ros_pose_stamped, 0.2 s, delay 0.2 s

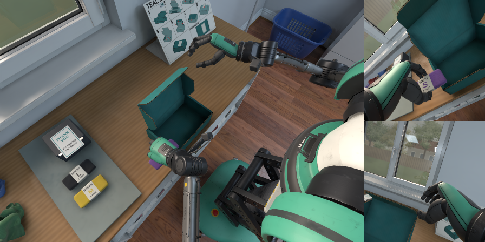R 509 -89 1081, 56 49 -67, 77 0 64, 30, tips 15 24 124, 21 69 125, 4 69 125, -13 70 122, -28 72 109. L 414 186 894, 9 -1 -100, -100 1 -9, 42, tips 15 -18 124, 23 -74 125, 7 -74 125, -10 -43 56, -22 -42 51. Base. Camera 248 317 1545, 27 -37 -89, -77 -64 3
right_pose: {position: {x: 0.5093, y: -0.0886, z: 1.0812}, orientation: {x: 0.582, y: 0.704, z: 0.402, w: 0.065}}
right_gripper: {position: 0.0302}
right_thumb: {thumb_x: 0.0148, thumb_y: 0.0241, thumb_z: 0.1240}
right_index: {index_x: 0.0213, index_y: 0.0692, index_z: 0.1252}
right_middle: {middle_x: 0.0045, middle_y: 0.0693, middle_z: 0.1250}
right_ring: {ring_x: -0.0126, ring_y: 0.0696, ring_z: 0.1218}
right_little: {little_x: -0.0277, little_y: 0.0718, little_z: 0.1092}
left_pose: {position: {x: 0.4143, y: 0.1860, z: 0.8940}, orientation: {x: -0.703, y: 0.709, z: -0.037, w: 0.027}}
left_gripper: {position: 0.0418}
left_thumb: {thumb_x: 0.0149, thumb_y: -0.0176, thumb_z: 0.1242}
left_index: {index_x: 0.0235, index_y: -0.0742, index_z: 0.1253}
left_middle: {middle_x: 0.0065, middle_y: -0.0745, middle_z: 0.1251}
left_ring: {ring_x: -0.0102, ring_y: -0.0429, ring_z: 0.0559}
left_little: {little_x: -0.0221, little_y: -0.0420, little_z: 0.0508}
base: {forward: 0.0000, left: 0.0000, turn_left: 0.000}

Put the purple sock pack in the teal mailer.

right_pose: {position: {x: 0.5093, y: -0.0886, z: 1.0811}, orientation: {x: 0.581, y: 0.704, z: 0.402, w: 0.065}}
right_gripper: {position: 0.0299}
right_thumb: {thumb_x: 0.0149, thumb_y: 0.0242, thumb_z: 0.1240}
right_index: {index_x: 0.0212, index_y: 0.0685, index_z: 0.1252}
right_middle: {middle_x: 0.0044, middle_y: 0.0686, middle_z: 0.1250}
right_ring: {ring_x: -0.0128, ring_y: 0.0691, ring_z: 0.1220}
right_little: {little_x: -0.0270, little_y: 0.0722, little_z: 0.1091}
left_pose: {position: {x: 0.4125, y: 0.1035, z: 0.8952}, orientation: {x: -0.703, y: 0.710, z: -0.038, w: 0.026}}
left_gripper: {position: 0.0268}
left_thumb: {thumb_x: 0.0170, thumb_y: -0.0325, thumb_z: 0.1212}
left_index: {index_x: 0.0228, index_y: -0.0681, index_z: 0.1243}
left_middle: {middle_x: 0.0064, middle_y: -0.0691, middle_z: 0.1238}
left_ring: {ring_x: -0.0104, ring_y: -0.0432, ring_z: 0.0559}
left_little: {little_x: -0.0214, little_y: -0.0412, little_z: 0.0515}
